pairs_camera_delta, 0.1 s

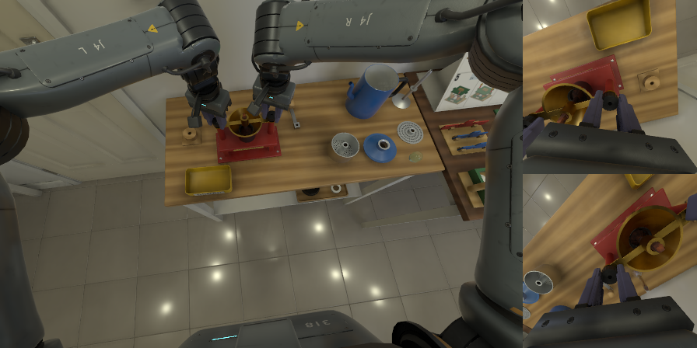R 31 -173 602, 0 31 95, -93 -34 11, 27. L -128 -152 596, 0 31 95, -93 -34 11, 27. Base. Camera 1490, 0 -31 -95

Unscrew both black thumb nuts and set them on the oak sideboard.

R: position x=+0 y=+0 z=-1 rotation rx=+0.0 ry=+0.0 rz=+0.1 grip=-27 | L: position x=+1 y=-1 z=-2 rotation rx=+0.0 ry=+0.1 rz=+0.1 grip=-27 | base forward=+0 left=+0 turn_left=+0.0
